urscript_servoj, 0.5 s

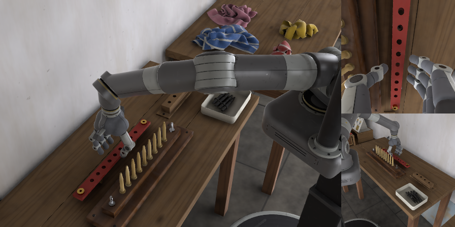R joints -76 73 -51 76 41 67 -26, 516 484 889, 3 1 -100, 92 38 3, 52, tips 0 -39 176, 30 37 178, 0 36 178, -30 37 178. Torso joints 878. Base. Camera -414 982 1965, 58 -47 -66, -62 -78 1
servoj([-1.3267, 1.2738, -0.8822, 1.3241, 0.7221, 1.1675, -0.4531])
rq_move(168)
set_thumb([0.000, -0.039, 0.176])
set_index([0.030, 0.037, 0.178])
set_middle([0.000, 0.036, 0.178])
set_ring([-0.030, 0.037, 0.178])
set_torso([0.878])
set_base([0.000, 0.000, 0.0000])

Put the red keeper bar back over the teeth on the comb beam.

servoj([-1.3232, 1.2820, -0.8774, 1.3194, 0.7293, 1.1589, -0.4506])
rq_move(169)
set_middle([0.000, 0.037, 0.178])
set_base([0.000, 0.000, 0.0003])
